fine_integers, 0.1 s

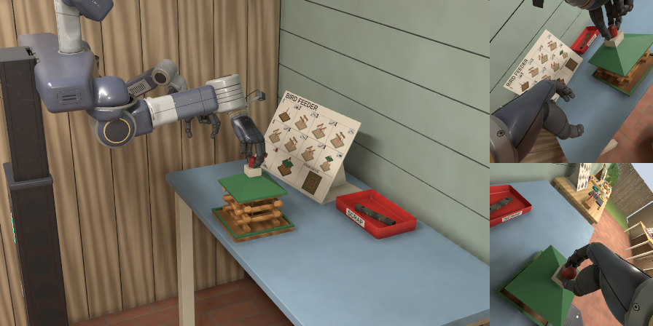R 533 -80 214, 0 0 -100, 17 -99 0, 22, tips 15 28 125, 24 64 125, 7 66 126, -10 43 56, -22 41 51. L 456 163 226, 0 0 -100, -94 35 0, 60, tips 15 -9 124, 24 -84 126, 6 -85 126, -10 -40 66, -21 -39 59. Base. Camera -254 -1771 1021, 38 84 -40, 91 -41 1
53280,-8033,21373,-31294,-2673,-21,2170,1536,2810,12464,2449,6370,12547,702,6590,12633,-1015,4261,5555,-2176,4134,5083,45593,16310,22621,-17958,25753,-40,6009,1490,-927,12430,2398,-8408,12562,619,-8463,12572,-970,-4013,6599,-2114,-3914,5924,0,0,0

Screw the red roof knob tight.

53270,-7933,21352,-31280,-2689,1,2796,1536,2358,12362,2450,6820,12447,700,7038,12534,-1051,4211,5598,-2132,4132,5087,45627,16327,22600,-17958,25751,-33,6010,1500,-860,12425,2396,-8426,12562,614,-8514,12572,-973,-4019,6597,-2133,-3958,5888,-9,3,-1
